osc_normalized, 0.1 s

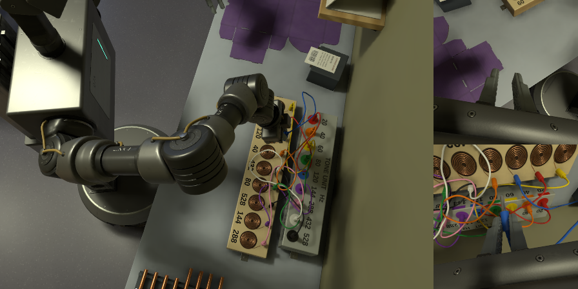R 637 -184 202, 45 -2 -90, 19 98 8, 13. L 488 291 216, 37 -49 -79, -88 -46 -13, 23. Base. Camera 402 -562 1138, 4 36 -93, 100 -9 0

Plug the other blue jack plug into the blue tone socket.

[0.096, -0.141, -0.004, -0.049, -0.126, 0.040, 1.00, 0.000, 0.000, 0.000, 0.000, 0.000, 0.000, 0.59, 0.000, 0.000, 0.000]
